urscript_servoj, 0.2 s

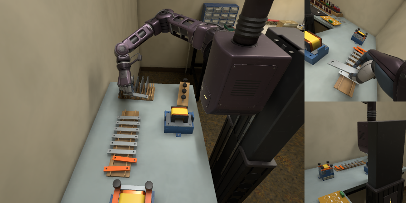R joints 95 59 -115 101 133 -58 -64, 401 -170 149, -24 3 -97, 1 100 3, 7, tips 12 26 104, 13 53 105, 5 38 53, -9 35 47, -18 35 43. Torso joints 747. Base. Camera 280 469 662, 3 -75 -66, -100 -5 1
servoj([1.6578, 1.0215, -2.0108, 1.7577, 2.3175, -1.0103, -1.1083])
rq_move(233)
set_thumb([0.012, 0.026, 0.104])
set_index([0.013, 0.053, 0.105])
set_middle([0.005, 0.038, 0.053])
set_ring([-0.009, 0.035, 0.047])
set_little([-0.018, 0.035, 0.043])
set_torso([0.747])
set_base([0.000, 0.000, 0.0000])

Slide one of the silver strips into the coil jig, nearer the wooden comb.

servoj([1.6366, 1.1076, -2.0352, 1.9165, 2.2763, -0.9868, -1.0278])
rq_move(255)
set_thumb([0.014, 0.040, 0.099])
set_index([0.015, 0.038, 0.100])
set_base([0.000, 0.000, 0.0001])
